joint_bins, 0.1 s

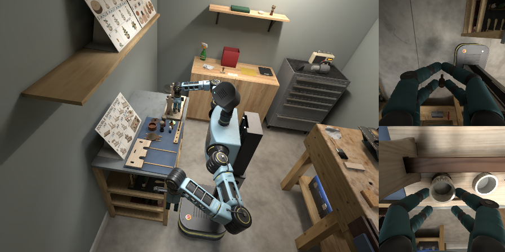R joints 74 92 -86 96 -91 82 -85, 376 -519 71, -6 0 -100, -1 -100 0, 40, tips 19 -27 131, 19 29 131, -19 25 131, -19 -25 131. L joints 105 115 -83 135 -80 109 -68, 261 417 219, 0 1 -100, 0 -100 -1, 0, tips 19 6 130, 19 -7 130, -19 -13 131, -19 12 131. Torso joints 687. Base. Camera 229 875 1155, 1 -74 -67, -99 -11 11

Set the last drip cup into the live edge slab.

128 128 128 128 128 128 128 57 128 128 128 128 128 128 128 127 128 128 128 128 128 128 128 128 128 128 128 0 128 128 128 128 128 128 128 128 128 128 128 128 128 128 128 128
